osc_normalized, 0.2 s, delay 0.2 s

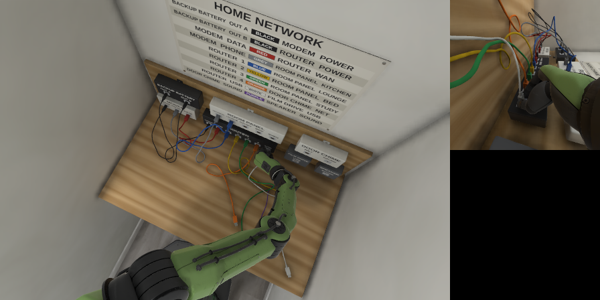R 276 -662 872, 47 -62 -63, 80 60 2, 3, tips 19 35 124, 17 60 126, 6 45 62, -10 44 55. Base. Camera 48 -316 2063, 26 -17 -95, -55 -84 -1

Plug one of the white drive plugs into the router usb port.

[0.000, 0.000, 0.000, 0.000, 0.000, 0.000, 0.79, -0.006, -0.023, 0.000, -0.004, 0.017, -0.003, 0.000, -0.003, 0.016, 0.000, -0.002, 0.011, 0.000, 0.000, 0.000]
